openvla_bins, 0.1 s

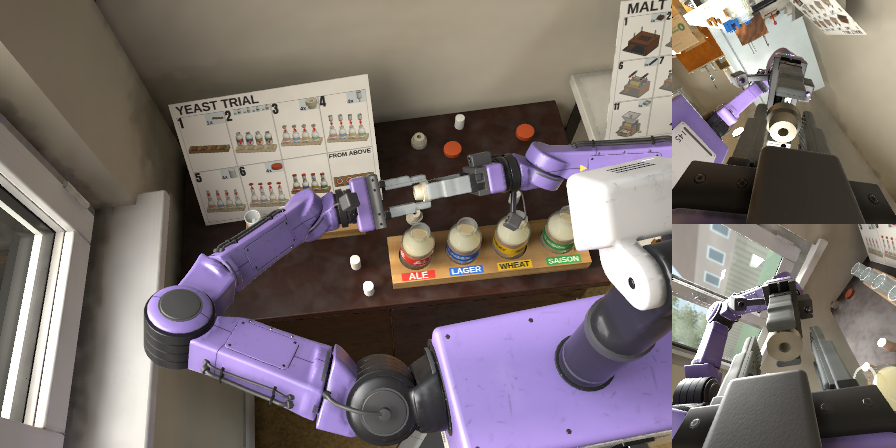R 169 -62 1052, -98 20 1, -1 -12 99, 56. L 152 -57 1053, 98 -20 -1, -20 -97 -11, 37. Base. Camera 1193, -11 -46 -88

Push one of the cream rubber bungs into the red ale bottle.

128 128 128 128 128 128 42 128 128 128 128 128 128 73 128 128 128
